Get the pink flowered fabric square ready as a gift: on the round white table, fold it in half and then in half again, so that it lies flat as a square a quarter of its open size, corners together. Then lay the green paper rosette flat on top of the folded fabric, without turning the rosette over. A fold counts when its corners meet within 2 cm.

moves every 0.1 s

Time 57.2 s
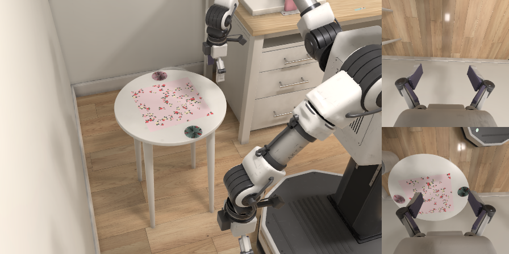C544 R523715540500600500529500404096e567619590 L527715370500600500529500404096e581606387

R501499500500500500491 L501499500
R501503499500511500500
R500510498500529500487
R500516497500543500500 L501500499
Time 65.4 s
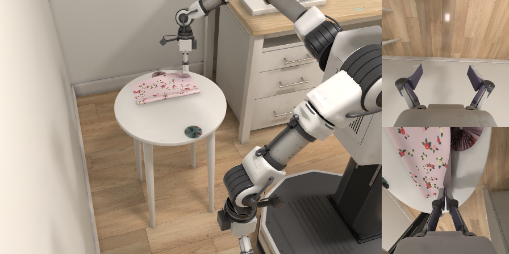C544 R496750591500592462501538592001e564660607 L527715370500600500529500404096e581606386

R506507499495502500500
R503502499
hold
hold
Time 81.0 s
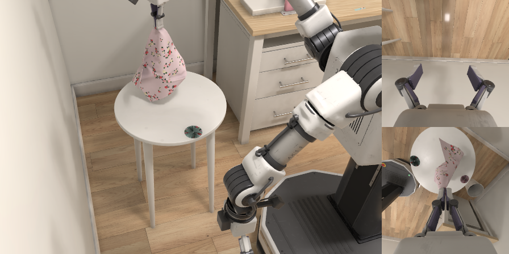C544 R473672550500600500429500571001e551606558 L527715370500600500529500404096e581606387

hold
hold
hold
hold
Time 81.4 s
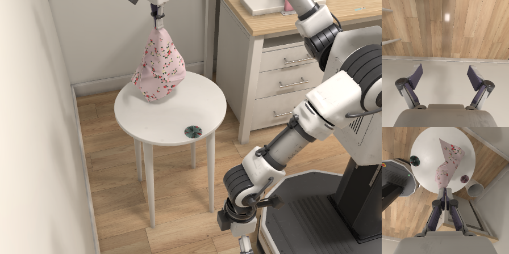C544 R473672550500600500429500571001e551606558 L527715370500600500529500404096e581606387

hold
hold
hold
hold
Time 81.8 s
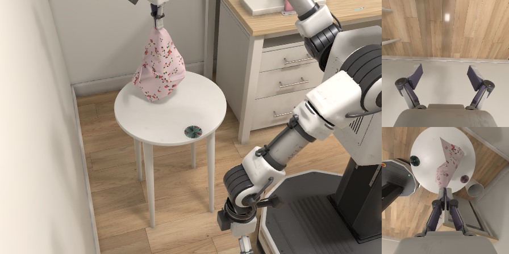C544 R473672550500600500429500571001e551606558 L527715370500600500529500404096e581606387

hold
hold
hold
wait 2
R492488494504495501500
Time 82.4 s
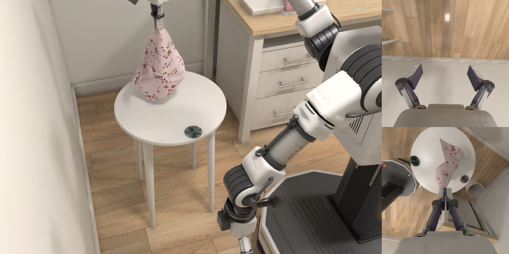C544 R473672550500600500429500571001e551606558 L527715370500600500529500404096e581606387

R483478489508489502500
R476479484511485502500
R476488484510483502500
R475494486508482502500
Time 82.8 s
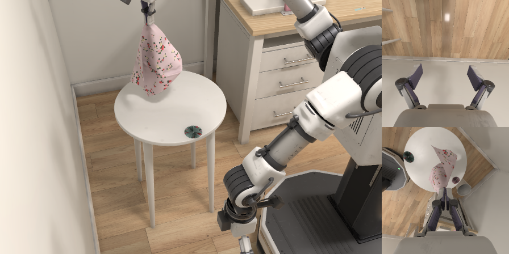C544 R466666546498599510420492559001e545606545 L527715370500600500529500404096e581606387

R476496487507482502500
R477498486506481502500
R478498486506481502500
R478498487506481501500
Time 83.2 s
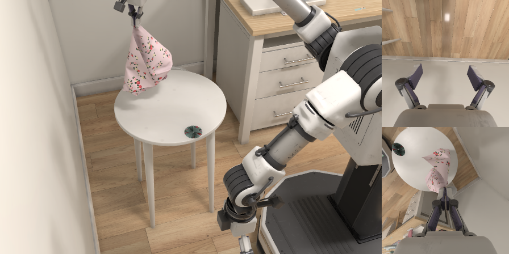C544 R455665540492598519407486533001e538611536 L527715370500600500529500404096e581606387

R478498487506481501500
R478499486505481501500
R478499486505481502500
R478500487506482503500
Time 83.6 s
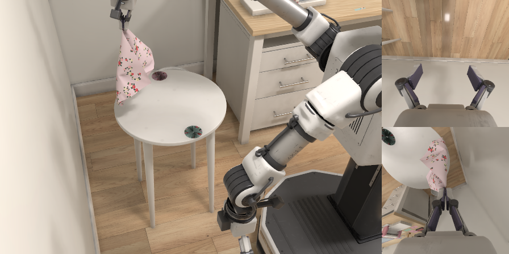C544 R445665535486596523402484507001e532618529 L527715370500600500529500404096e581606387

R479500487506482504500
R480501488506482505500
R481501488505482506500
R481501488505482507500
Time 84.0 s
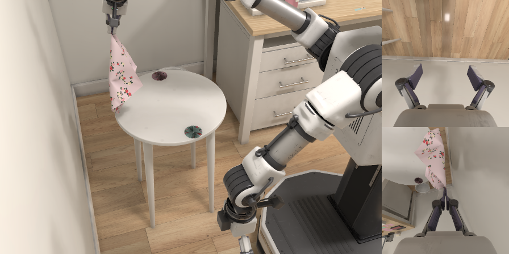C544 R437665531476594526403480484001e529622524 L527715370500600500529500404096e581606387

R482502489505482508500
R482504489506483508500
R481506488506483508500
R480511488506484506500
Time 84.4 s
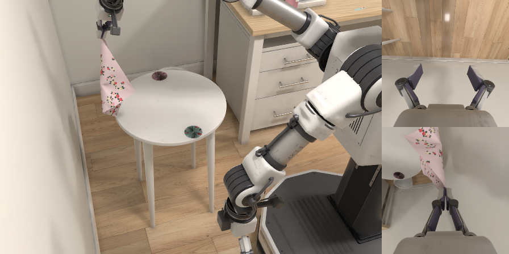C544 R430667526462589526412473460001e529622522 L527715370500600500529500404096e581606387

R480517489505485505500
R483523491504487503500
R487527493503490502500
R493528496
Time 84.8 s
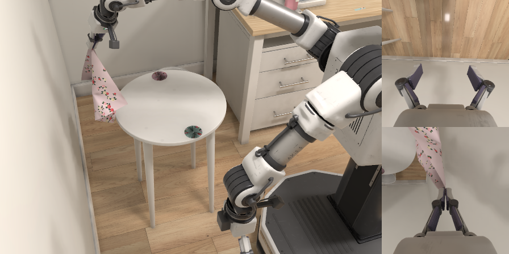C544 R421676522452585523424473441001e526628520 L527715370500600500529500404096e581606387

R496529498500497501500
R499528499499499500500
R500528500499500498500
R501528500499500497500
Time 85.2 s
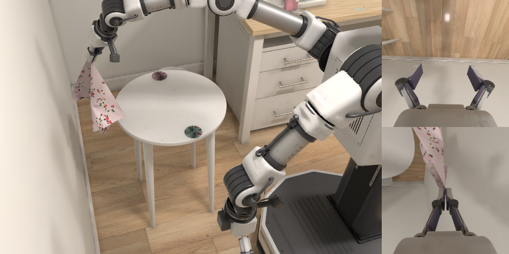C544 R419686522452585521425473439001e524632520 L527715370500600500529500404096e581606387

R501525500499500497500
R501516499
hold
hold
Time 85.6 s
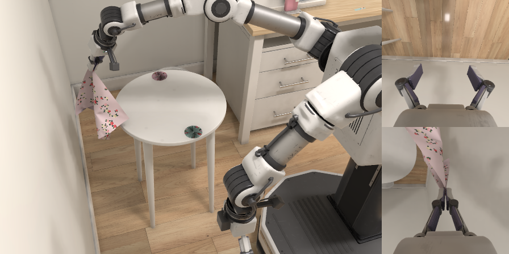C544 R419695521455587521424475440001e522636520 L527715370500600500529500404096e581606387

hold
hold
R502499500
hold
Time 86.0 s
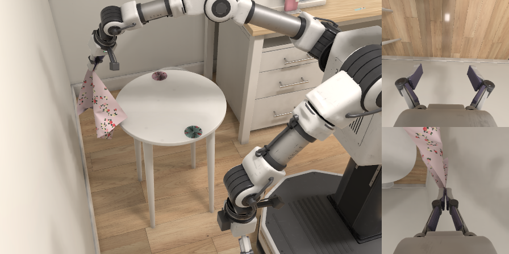C544 R419695521454587521424474440001e522636520 L527715370500600500529500404096e581606387

hold
hold
hold
hold
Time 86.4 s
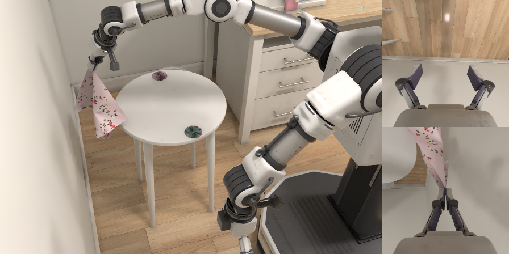C544 R419695521454587521424474440001e522636520 L527715370500600500529500404096e581606387

hold
hold
hold
R501499500497504502500
R501499500494509503500
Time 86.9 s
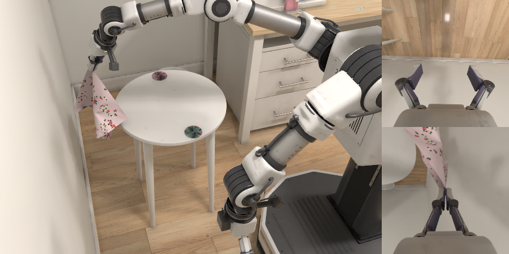C544 R419695521454586520423472443001e522636520 L527715370500600500529500404096e581606387

R501499499493512504500
R500499499493512504500
R500499499493512504500
R500499499492512504500
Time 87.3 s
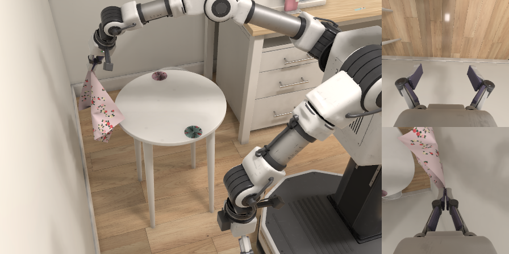C544 R418695521453586520417464458001e522636520 L527715370500600500529500404096e581606387

R500499499492512504500
R500499499493512503500
R500500499493512503500
R500500499493512504500
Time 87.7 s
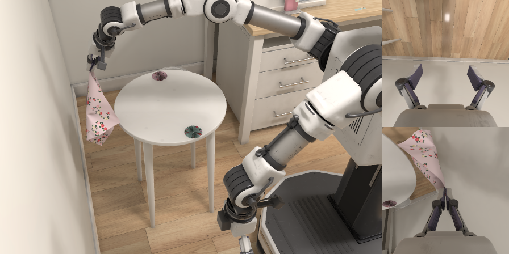C544 R417695521452586518413456478001e522637520 L527715370500600500529500404096e581606387

R500499499492512504500
R501498499492512504500
R500499499492512504500
R500499499493512504500
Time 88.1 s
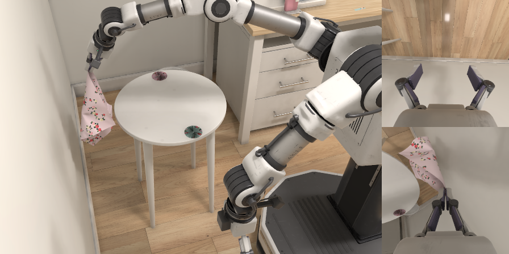C544 R417695520451585518413451495001e522637520 L527715370500600500529500404096e581606387

R500499499492512503500
R500499499493511503500
R501499500495507502500
hold
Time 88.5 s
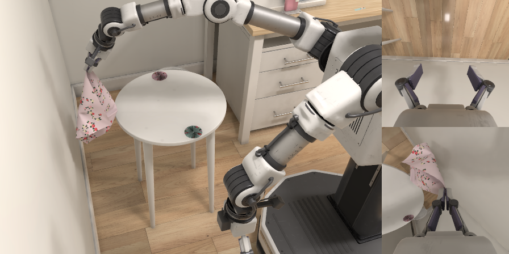C544 R416695520450585517416448513001e521637520 L527715370500600500529500404096e581606387

hold
hold
hold
hold
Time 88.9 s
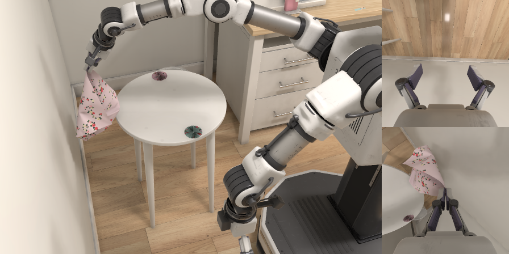C544 R416695520450585517416448513001e522637520 L527715370500600500529500404096e581606387

R503499500
hold
hold
hold
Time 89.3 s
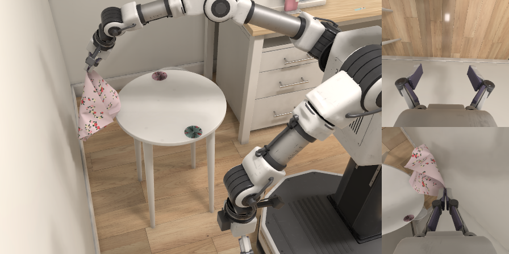C544 R416695520450585517416448513001e522637520 L527715370500600500529500404096e581606387

hold
hold
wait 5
R503484500503498501500
R504469500505495502500
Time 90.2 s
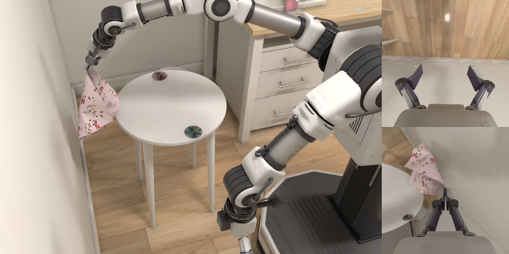C544 R416694520450585517416447511001e522636520 L527715370500600500529500404096e581606387

R506458500507493501500
R508459501508493500500
R509461501508492498500
R512463502508491496500
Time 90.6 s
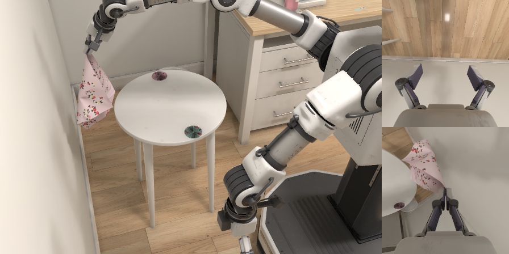C544 R419676521448583520415448495001e526628520 L527715370500600500529500404096e581606387

R516464502509490494500
R520468503510489493500
R522478503510488491500
R523489503509487488500
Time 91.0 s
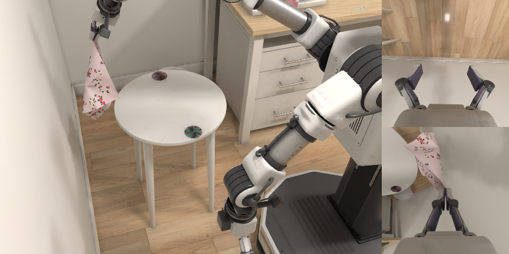C544 R425666522452584523413456478001e530621520 L527715370500600500529500404096e581606387

R524496502507487486500
R524497502506487485500
R524497503505487485500
R524497503504488484500
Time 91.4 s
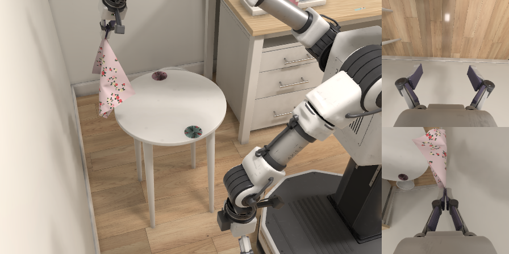C544 R435664523466591523412478457001e532619521 L527715370500600500529500404096e581606387

R525498503503488484500
R525499503504488484500
R525499503504487485500
R525499502504486485500
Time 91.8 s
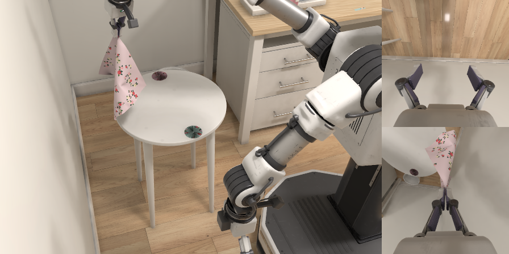C544 R444664524481595523419498441001e532618521 L527715370500600500529500404096e581606387

R526501502503486485500
R527502502503486485500
R527503503503486486500
R527504502503486486500
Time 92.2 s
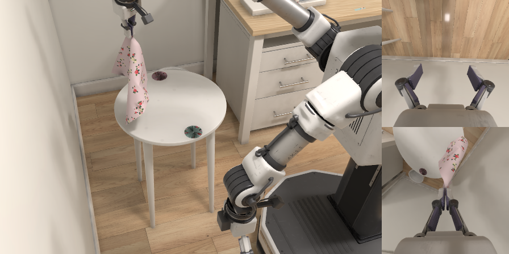C544 R453665525495597525433516427001e534615522 L527715370500600500529500404096e581606387

R527506502502486486500
R527506501502485486500
R527508502502485486500
R526508501501486487500
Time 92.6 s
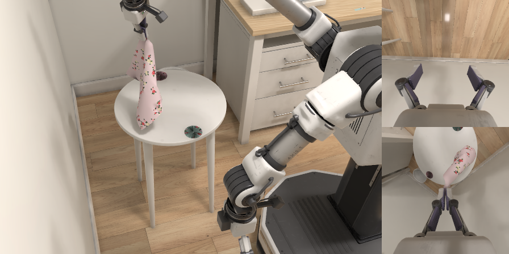C544 R464668525508596528454528416001e537611523 L527715370500600500529500404096e581606387

R517505501500491491500
R508501500
hold
hold
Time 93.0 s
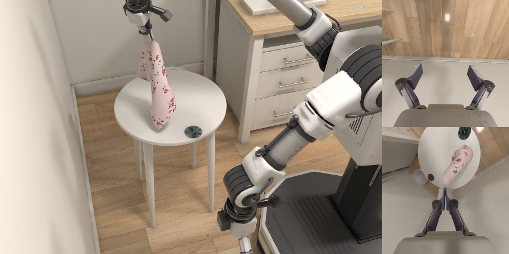C544 R466669525512595528460531414001e538610523 L527715370500600500529500404096e581606387

hold
hold
hold
hold
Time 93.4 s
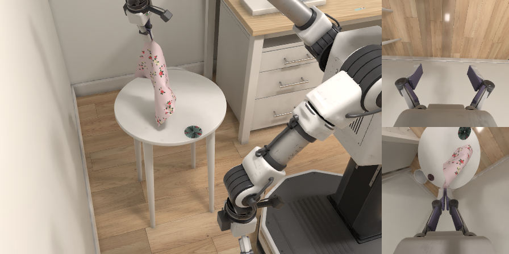C544 R466669525512595528460531414001e538611523 L527715370500600500529500404096e581606387

hold
hold
hold
hold
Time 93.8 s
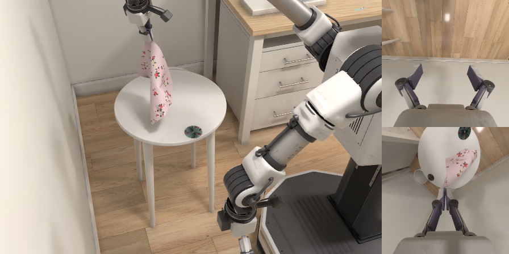C544 R466669525512595528460531414001e538611523 L527715370500600500529500404096e581606387

hold
hold
hold
hold
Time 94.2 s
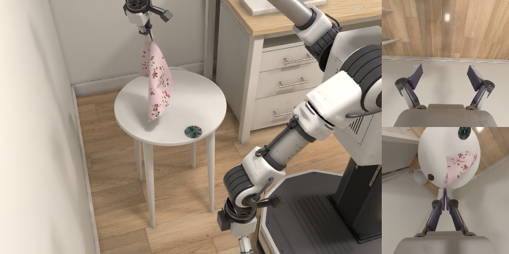C544 R466669525512595528460531414001e538611523 L527715370500600500529500404096e581606387

hold
hold
hold
hold
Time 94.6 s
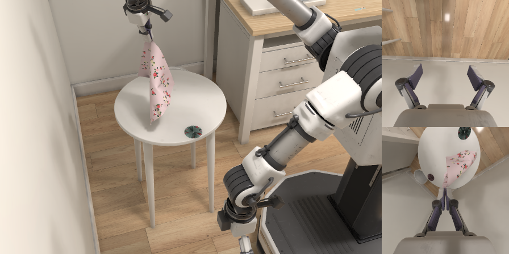C544 R466669525512595528460531414001e538611523 L527715370500600500529500404096e581606387

hold
hold
hold
hold
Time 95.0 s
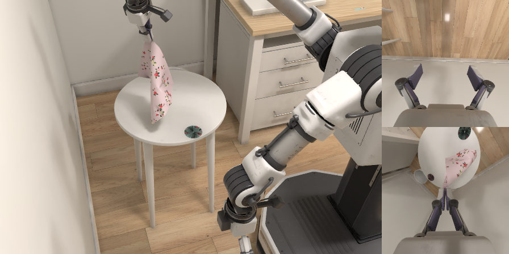C544 R466669525512595528460531414001e538611523 L527715370500600500529500404096e581606387

hold
hold
hold
hold
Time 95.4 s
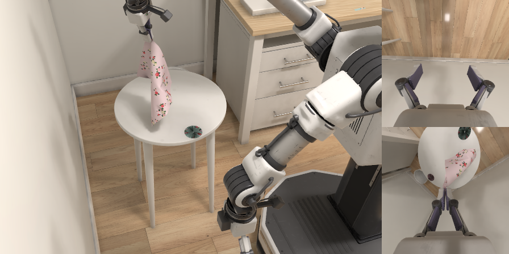C544 R466669525512595528460531414001e538611523 L527715370500600500529500404096e581606387

hold
hold
hold
hold
hold
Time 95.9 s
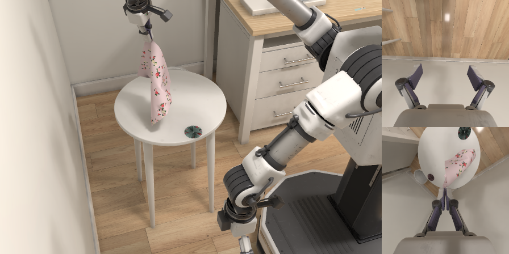C544 R466669525512595528460531414001e538611523 L527715370500600500529500404096e581606387

hold
hold
R501497498500507508500
R500496495500513516500
R501494494499517521500
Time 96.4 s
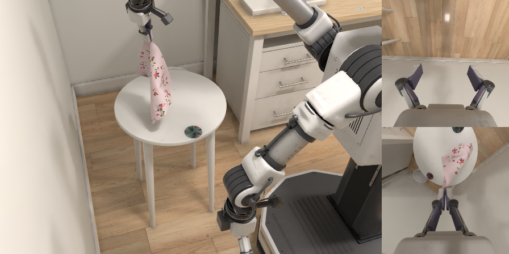C544 R466669525505596528450527418001e541607524 L527715370500600500529500404096e581606387

R500493494497517521500
R500493494496517521500
R499494494495517520500
R499495494494517520500
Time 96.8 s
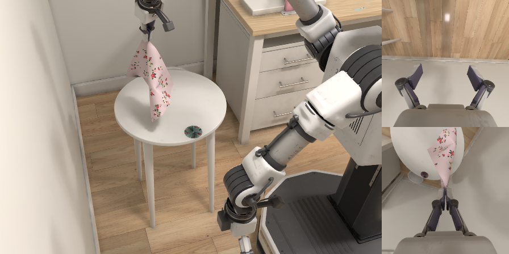C544 R465667522482595525425503434001e550599526 L527715370500600500529500404096e581606387

R500495494493517520500
R500495494492517521500
R500494494491516520500
R499494494490516520500
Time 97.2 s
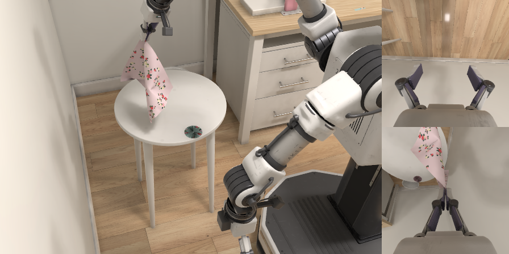C544 R465665520461590521415474453001e558593528 L527715370500600500529500404096e581606387

R499495494489515519500
R499496494488515519500
R499495494487515519500
R499495495487514519500
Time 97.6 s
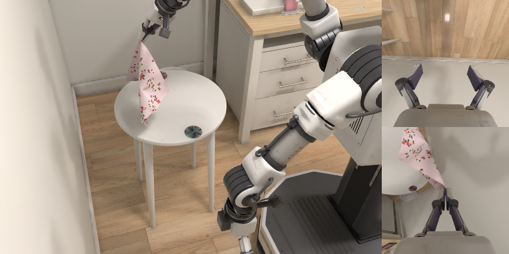C544 R464663517443580517419447477001e564590530 L527715370500600500529500404096e581606387

R500495495487513518500
R501497496491508512500
hold
R501499500499501501500
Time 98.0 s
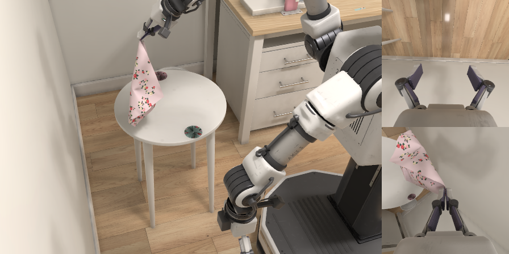C544 R464663516434573516425434490001e568588530 L527715370500600500529500404096e581606387

hold
R501499500
hold
hold
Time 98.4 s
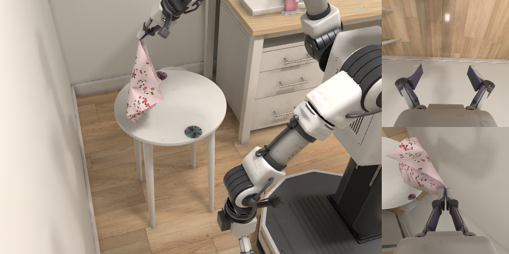C544 R464663516434573516425434491001e568588530 L527715370500600500529500404096e581606387

hold
hold
hold
hold
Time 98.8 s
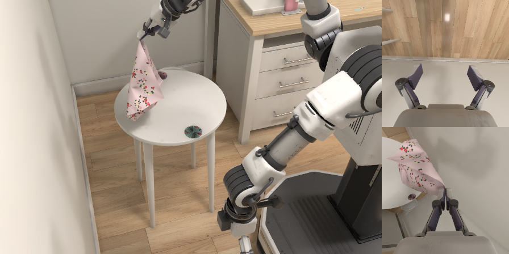C544 R463663516434573516425434491001e568588530 L527715370500600500529500404096e581606387

hold
hold
hold
hold
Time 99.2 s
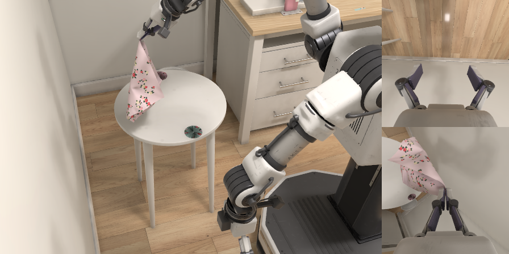C544 R463663516434573516425434491001e568588530 L527715370500600500529500404096e581606387

hold
hold
hold
hold
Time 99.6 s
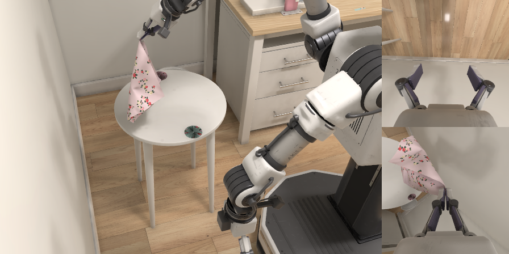C544 R463663516434573516425434491001e568588530 L527715370500600500529500404096e581606387

hold
hold
R492488501500502507500
R483477501500503514500
R478470498500503518500
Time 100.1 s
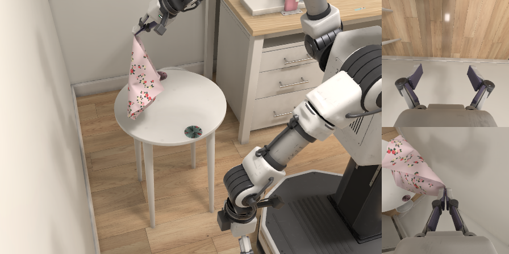C544 R460659516428568517431428492001e568588529 L527715370500600500529500404096e581606387

R479468494498502519500
R481468490497500519500
R483468487495499518500
R485469483494497517500
